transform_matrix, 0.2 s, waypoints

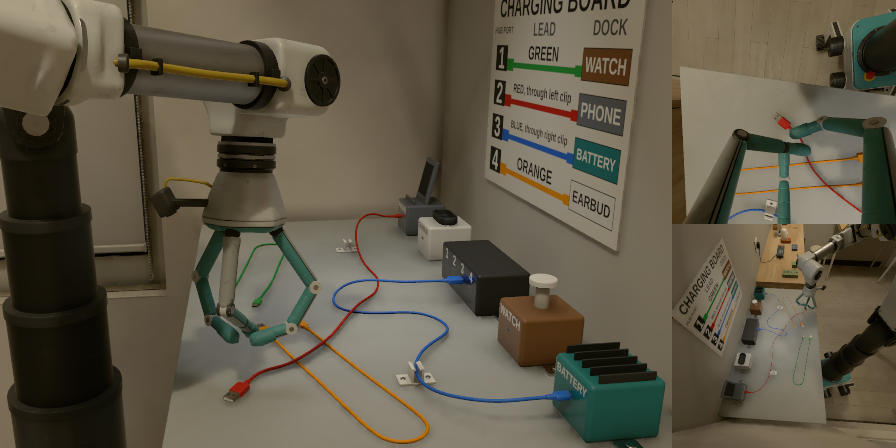R 167 -391 30, -10 -13 -99, 61 77 -17, 29, tips 0 34 167, 13 8 168, -12 7 167. Base. Camera -8 -1017 362, 40 88 -27, 91 -41 0
matrix: -0.785 0.611 -0.104 0.167 0.620 0.773 -0.132 -0.391 0.000 -0.168 -0.986 0.030; gripper: 0.029; thumb: 0.000 0.034 0.167; index: 0.013 0.008 0.168; middle: -0.012 0.007 0.167
base: 0.000 0.000 0.000

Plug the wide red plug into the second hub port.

matrix: -0.785 0.611 -0.104 0.168 0.620 0.773 -0.132 -0.391 0.000 -0.168 -0.986 0.022; gripper: 0.037; thumb: 0.000 0.047 0.159; index: 0.013 0.008 0.167; middle: -0.012 0.007 0.168
